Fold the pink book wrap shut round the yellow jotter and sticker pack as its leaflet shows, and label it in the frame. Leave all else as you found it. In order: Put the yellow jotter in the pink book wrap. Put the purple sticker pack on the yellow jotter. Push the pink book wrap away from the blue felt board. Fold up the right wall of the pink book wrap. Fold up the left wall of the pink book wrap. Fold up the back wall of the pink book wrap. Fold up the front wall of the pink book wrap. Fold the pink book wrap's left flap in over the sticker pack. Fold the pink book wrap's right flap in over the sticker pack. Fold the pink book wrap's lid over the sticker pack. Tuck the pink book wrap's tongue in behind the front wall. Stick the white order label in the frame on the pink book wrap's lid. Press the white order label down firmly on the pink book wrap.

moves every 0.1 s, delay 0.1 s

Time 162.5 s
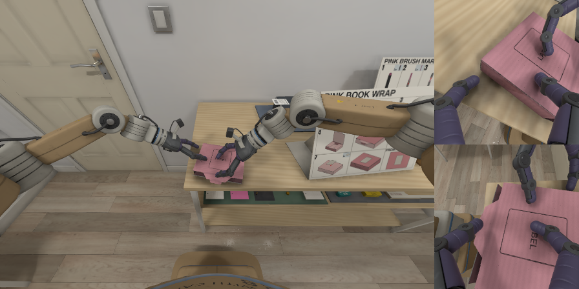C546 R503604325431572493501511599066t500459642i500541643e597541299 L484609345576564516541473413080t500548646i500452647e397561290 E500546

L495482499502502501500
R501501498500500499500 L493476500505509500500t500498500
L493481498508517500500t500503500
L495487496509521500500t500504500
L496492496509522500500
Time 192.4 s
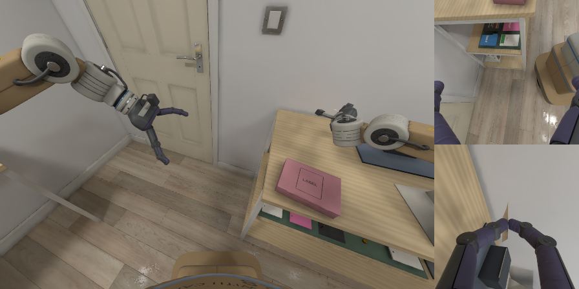C546 R621583374551528581527405516000t500495645i500507646e630547275 L471579335568573501484517403126t500594632i500407634e391534290 E500546

R448497498497484507500
R447497496497484507500e495500507
R447496494497483508500e495497506
R448495493497483507500e495498506
R448495491497483507500e494500506
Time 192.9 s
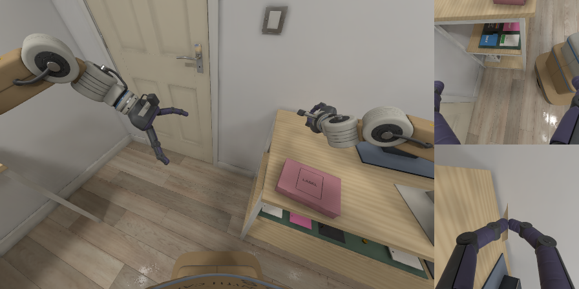C546 R593582373522538590533410529000t500495645i500507646e628548277 L471579335568573502484517403126t500594632i500407634e391534290 E500546

R448495489497484506500e494500508
R449494487497484506500e494499508
R449493485497483506500e494499507
R450493484497483505500e494499508
R451493482497483505500e493497508
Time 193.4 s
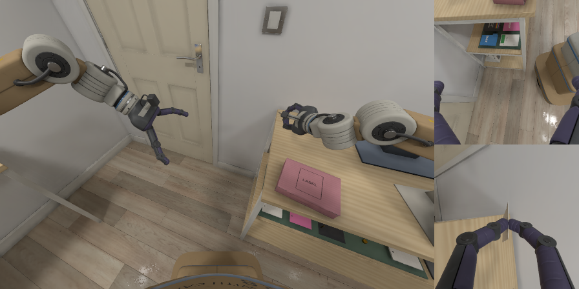C546 R565581367490543590531416544000t500495645i500507646e625547281 L471579335568573501484517403126t500594632i500407634e391535290 E500546

R451493479497483505500e492497508
R453493478497483504500
R452493476497482504500
R454493475497482503500
R456493473497482503500
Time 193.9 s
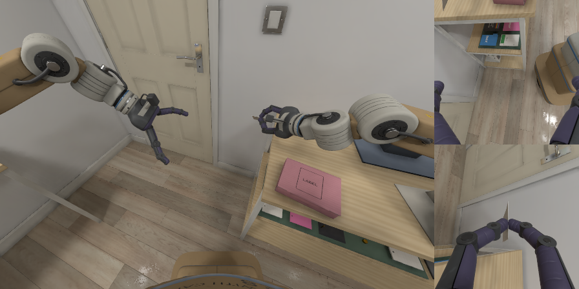C546 R539578357461546580522421557000t500495645i500507646e621546285 L471579335568573502484517403126t500594632i500407634e391534290 E500546

R456493470497482503500
R457493469497482502500e488496510
R458493468497481501500e487494510
R461493469497482501500
R476496480498489501500
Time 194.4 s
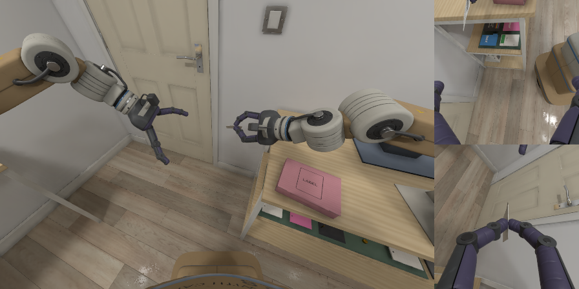C546 R515575341436548560505424565000t500495645i500507646e615545290 L471579335568573502484517403126t500594632i500407634e391535290 E500546

R492498491
R500498498
hold
hold
hold
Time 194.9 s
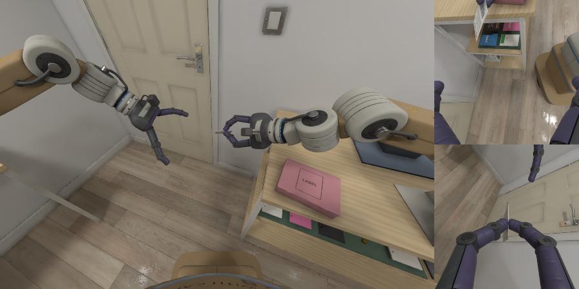C546 R509575336430548553499426567000t500495645i500507646e613545291 L471579335568573502484517403126t500594632i500407634e391535290 E500546

hold
R501500499
hold
hold
hold
B500499497
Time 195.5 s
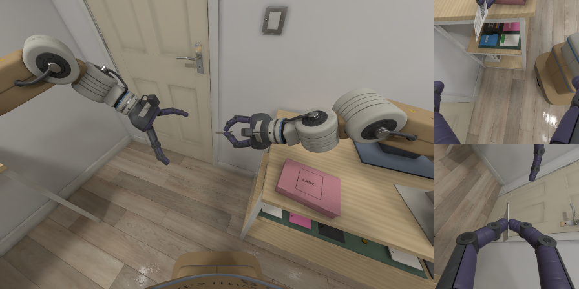C546 R509575336430548553499426567000t500495645i500507646e613545291 L471579335568573502484517403126t500594632i500407634e391535290 E500546

B498497488
B497492474
B495488459
B493484446
B491481437
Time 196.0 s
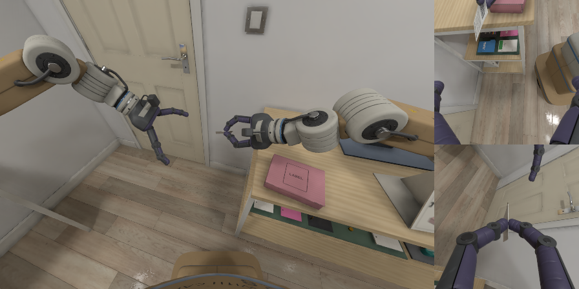C546 R510575336431548553499426567000t500495645i500507646e611545293 L472579335568573501484517403126t500594632i500407634e389535288 E500546

B490479429
B490478424
B490477424
B489477425
B490479429
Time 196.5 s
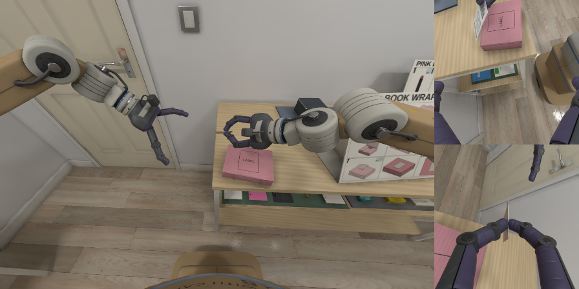C546 R509575336430548553500426567000t500495645i500507646e610545294 L471579335568573501483517403126t500594632i500407634e388535287 E500546

B491480434
B493483445
B494487458
B496492471
B498496485
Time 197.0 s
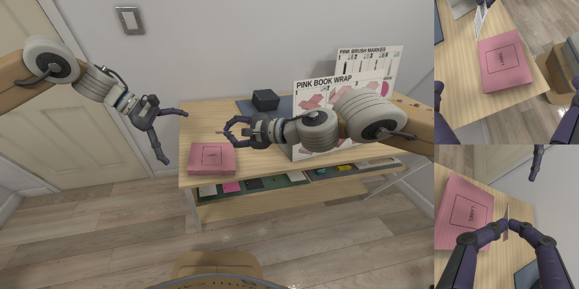C546 R509575336430548553500426567000t500495645i500507646e611545293 L471579335568573501483517403126t500594632i500407634e389535289 E500546

hold
hold
hold
hold
R491508499 L502503515500496501500t500497503i500504503
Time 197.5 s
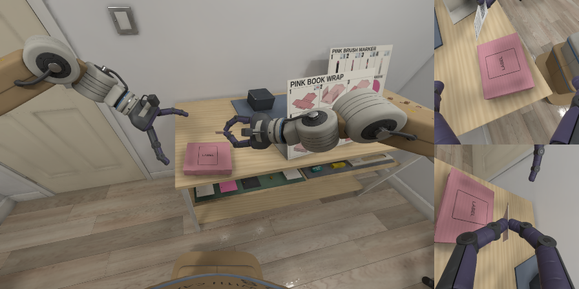C546 R509575336430548553499426567000t500495645i500507646e613545291 L471579335568573502484517403126t500594632i500407634e391535290 E500546

R482517499500499500500 L503508533499492501500t500488509i500513509
R477522500 L504511542498491502500t500488509
R478522500500499500500 L505511542499490502500t500487508i500513508
R478522499 L505509540500490502500t500497501i500504502
R480520498501498500500 L504509537500491502500t500486505i500522507
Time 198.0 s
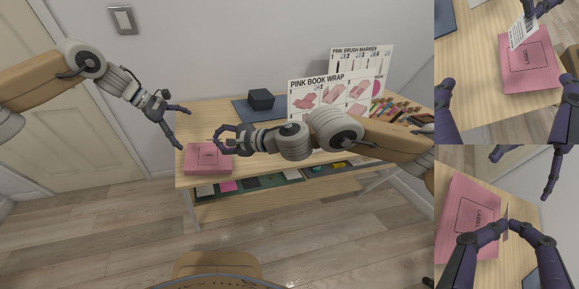C546 R500585336430549552498426567000t500495645i500507646e606552294 L473584352566575508496514401126t500581642i500420643e402534295 E500546

R488512498 L503505524500494502500t500499501i500503502
R496503498500500501500 Li500501502
Lt500503500i500494499
R500498499 Lt500499501
hold
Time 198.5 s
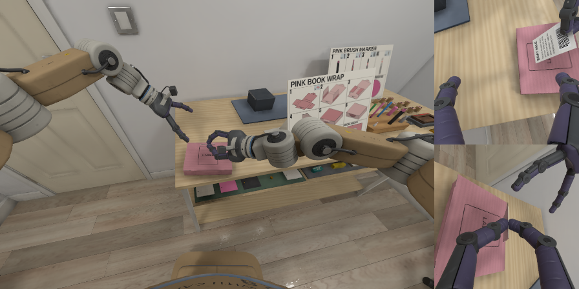C546 R495589336429548551498426567000t500495645i500507646e602558295 L474586361564576512503514401126t500578644i500424646e412532299 E500546

hold
R501498499 L501499498
hold
R501498499 L501499498
hold
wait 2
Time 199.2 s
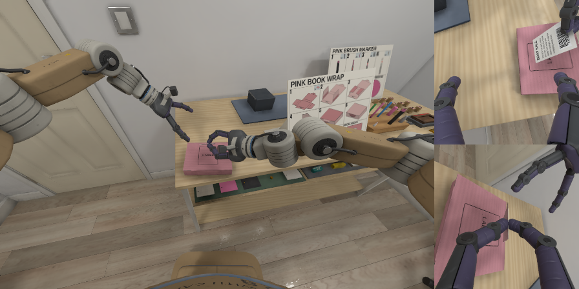C546 R496589336429548551498426567000t500495645i500507646e602558295 L474586362564576512503514401126t500576645i500425646e413532299 E500546

R500508499500500499500 L509503499
R500516500500501499500 L517507501
R501518499501501499500e499510497 L522510502
R501514496 L522509502
R501511494 L522509502
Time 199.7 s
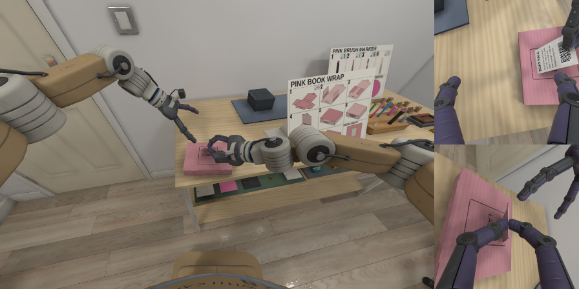C546 R496595336430549552498425567000t500495645i500507646e602561294 L480590363564576512503514401126t500576645i500425646e418534301 E500546

R500509493 L520509502
R500507494 L520509502
R500506495 L519510502
R500504497 L512515499
R500501499 L504519496
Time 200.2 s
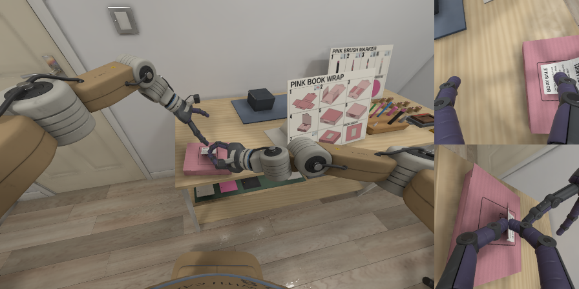C546 R496600334430549552498425566000t500495645i500507646e602565292 L491596365564576512502514401126t500576645i500425646e430536302 E500546

R499499501 L497518495
L494513496
R499498500 L494511497
R500498500 L495510496
L495509496
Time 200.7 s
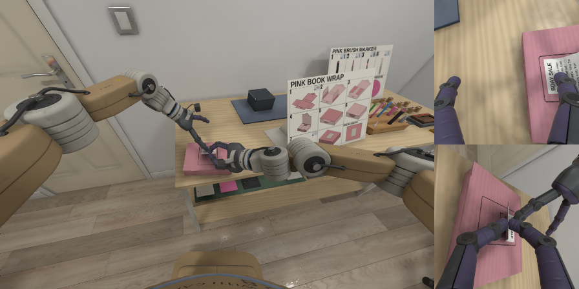C546 R496601335430549552498425566000t500495645i500507646e602565292 L490603365565575512503513401126t500576645i500425646e429541302 E500546

R500499500
Lt500501500
hold
R499498500498500500500t500507497i500490496 Lt500502500
R499496503489500499500t500502499i500496499
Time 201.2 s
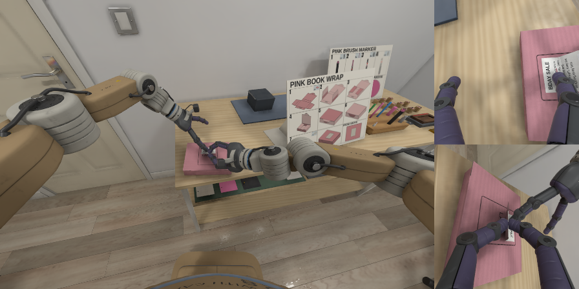C546 R496601335430549552498425567000t500496645i500507646e602565293 L489603364565575511504511401126t500574646i500425646e429541303 E500546

R499495506479500499500t500499500i500501500
R499497506473500499500t500496500i500503500
R499502504472500498500t500494500i500505500 Lt500503498
R499503501472500498500t500484500i500514500
R500503500473500499500t500483500i500510500 Lt500503498
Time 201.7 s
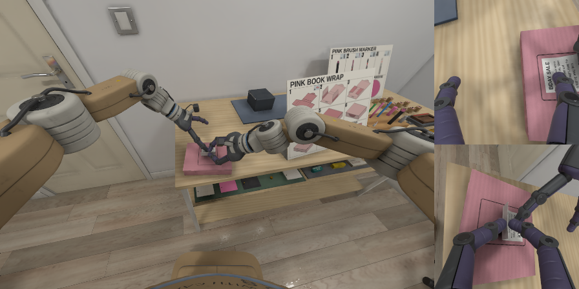C546 R496601337431566530497456590004t500491645i500511646e596556297 L489603364565575510504510401126t500575646i500425646e429541302 E500546

R500503499473500499500t500484500e479486509
R500504497476500499500t500490500 Lt500503499
R500501492485500499500
R500499487t500497501
R500498489t500498501 Lt500496502
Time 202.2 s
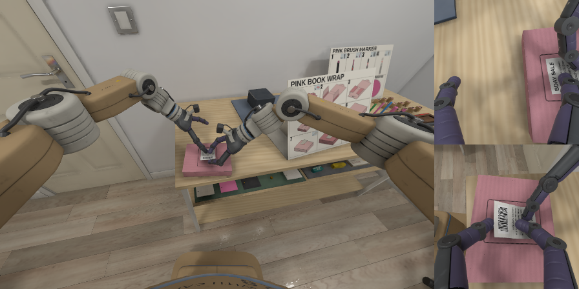C546 R496603335432573503497493600028t500475645i500520646e588551301 L489604363565576510504510401126t500583642i500425646e429541302 E500546

R501498495500500500500t500502501 L499504500t500493503
R500499499t500506500 Lt500491504
Lt500490504
Rt500504500 Lt500489505
Lt500488505
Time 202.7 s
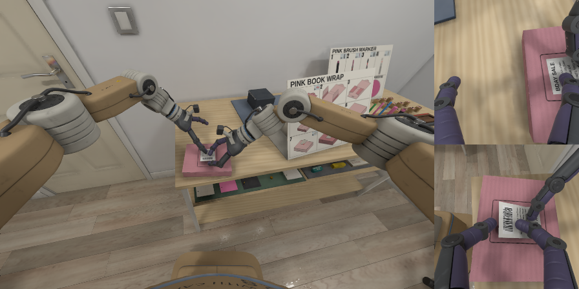C546 R496603333432573503497493600025t500478646i500520646e589552301 L489604364565576510503510401126t500582642i500425646e429541303 E500546

R499493495504500500500 Lt500487506
R499484487510500500500 Lt500486506
R507475484514499500500 Lt500484506
R520472488515499501500 Lt500484506
R532471494514500501500 Lt500483506
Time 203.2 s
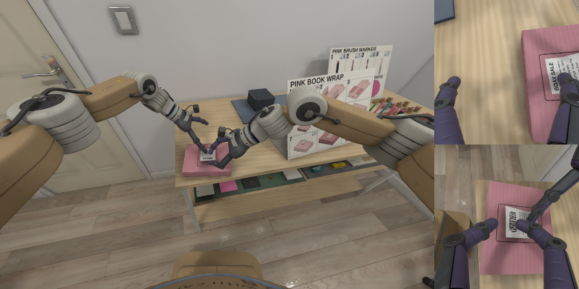C546 R498596329432572513496478598024t500479646i500520646e594551300 L489604363565576510503510401126t500580643i500425646e430541303 E500546

R539473497512500500500e540487483 Lt500483506
R542473499511499500500e540486480 Lt500482506
R542474500511499500500e538488477 Lt500481506
R533479500508500500500 Lt500481506
R516489500504500500500 Lt500481506
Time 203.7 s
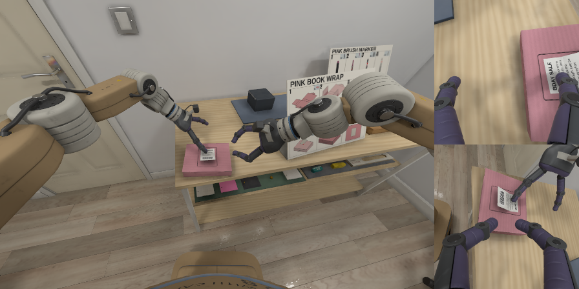C546 R518582329431566529497457590024t500480646i500520646e614545291 L489604363565576509503510401126t500578645i500425646e430541303 E500546

Lt500482506
Lt500482506
hold
Lt500481506
hold
R499499499
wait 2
Lt500481506
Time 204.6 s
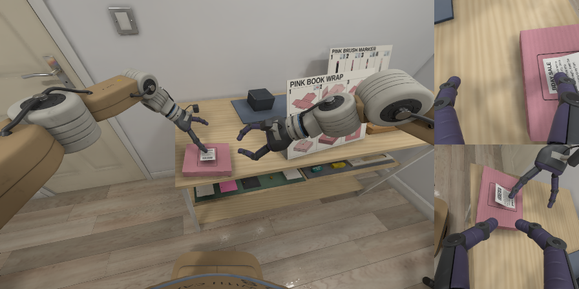C546 R520581329431566530497456590024t500480646i500520646e618544288 L489604363565576509502510400126t500576645i500425646e430541303 E500546

hold
L500505504
L502498502
L504492500t500483505
R499498499 L505489494505499500500
L503488488t500501499e473501498
L500492483502499500500t500513496
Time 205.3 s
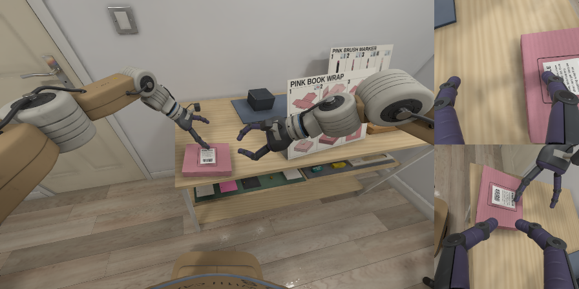C546 R520581329431566530497456590024t500480646i500520646e618544288 L490602363564576511503512401119t500560651i500425646e425541302 E500546

L499497482t500515495
L498504487t500512496
L497508493
L496511497
L496510497
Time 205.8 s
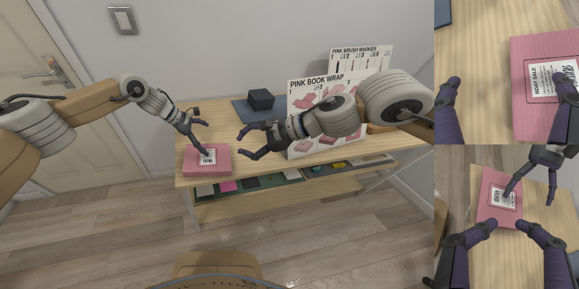C546 R520581329431566530497456590024t500480646i500520646e618544288 L490602357564576513504514401126t500575646i500425646e416544301 E500546

L497506497
L498505497
L501498498t500501500
L503491498
L504488494
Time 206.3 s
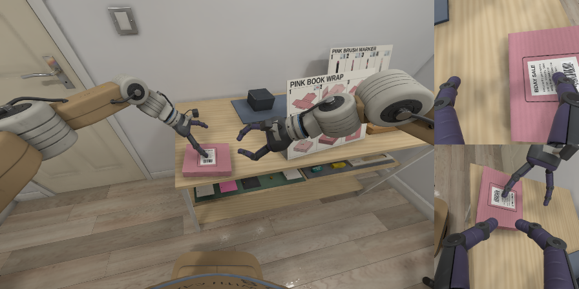C546 R520581329431566530497456590024t500480646i500520646e618544288 L489603356564576512504512401126t500574646i500425646e416545301 E500546

L503490488
L501495484
L499500484
L498504489
L496508495
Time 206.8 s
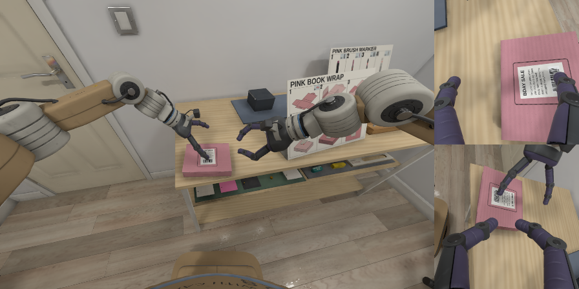C546 R520581329431566530497456590024t500480646i500520646e618544288 L491600351564576513504514401126t500576646i500425646e411545299 E500546

L496510497
L496509498
L497506498
L497506498
hold
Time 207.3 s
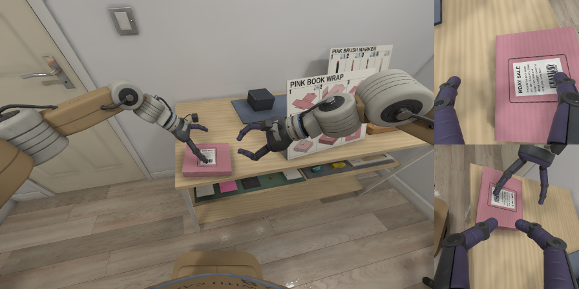C546 R520581329431566530497456590024t500480646i500520646e618544288 L489603350564575513504513401126t500576646i500425646e410547299 E500546

hold
Rt500493500i500507500 L501496498
Rt500481500i500519500 L502487498
Rt500471500i500530500 L496474498
Rt500469500i500532500 L485467495
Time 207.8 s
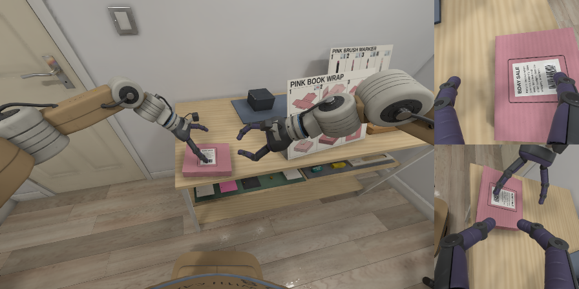C546 R520581329431566530497456590037t500473646i500526646e618544288 L490601350564576512504512401126t500576646i500425646e410546299 E500546

Ri500523500 L475465492502500500500e477480492
L469466489502500500500e472481488
L464468486503501500500
L460470483504501500500
L459472482504501500500
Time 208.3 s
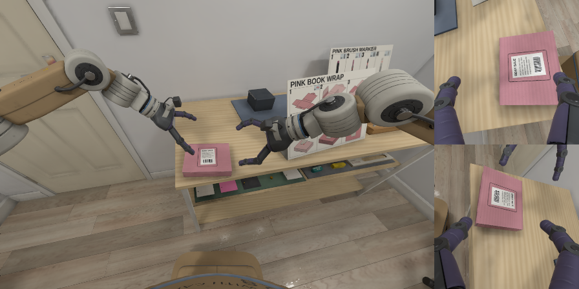C546 R520581329431566530497456590099t500442646i500557647e618544288 L477585346564575516504517402126t500576646i500425646e397538294 E500546

L459472483504500500500
L460472483504500500500
L463474484504501500500
L476483489
L491493495
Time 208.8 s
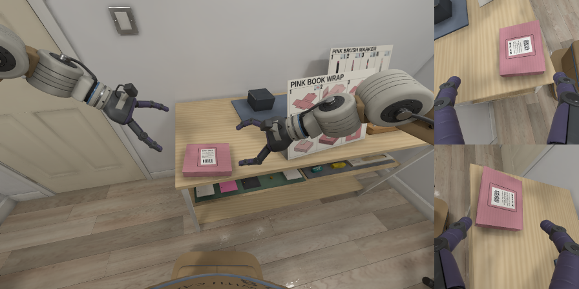C546 R520581329431566530497456590099t500442646i500557647e618544288 L456571338564574522504526403126t500576646i500425646e380534281 E500546

hold
hold
hold
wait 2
R501499498
hold
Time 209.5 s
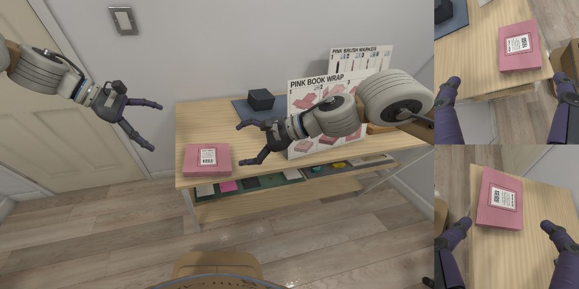C546 R520581329431566530497456590099t500442646i500557647e618544288 L454570337564574522503526403126t500576646i500425646e379533279 E500546

hold
hold
hold
hold
hold
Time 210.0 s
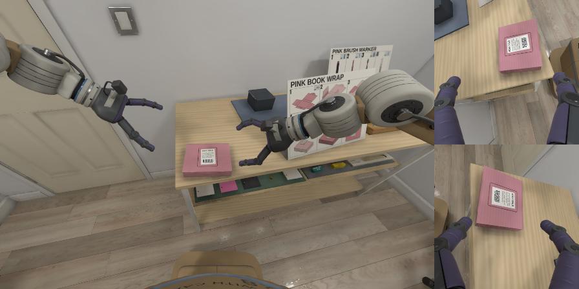C546 R520581328431566530497456590099t500442646i500557647e618544288 L454570337564574522503526403126t500576646i500425646e379533279 E500546

hold
hold
hold
hold
hold
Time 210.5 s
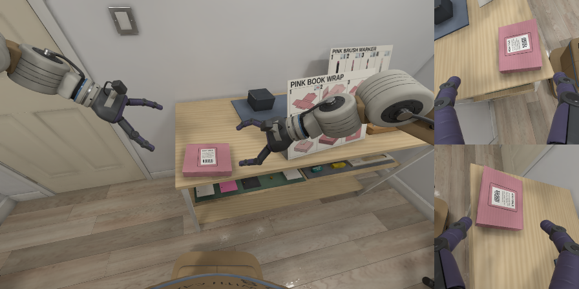C546 R520581328431566530497456590099t500442646i500557647e618544288 L454570337564574522503526403126t500576646i500425646e379533279 E500546

done
